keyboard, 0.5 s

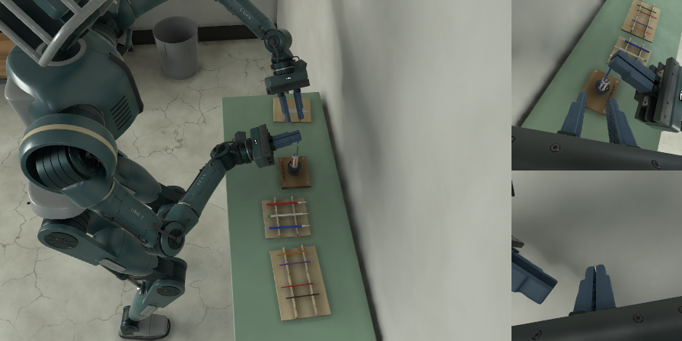R 104 992 891, 95 -31 9, 10 0 -100, 2. L 102 991 965, 22 75 -62, -94 0 -33, 28. Base. Camera 1154, 0 79 62, 100 0 0

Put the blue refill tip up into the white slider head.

R> f10 x2
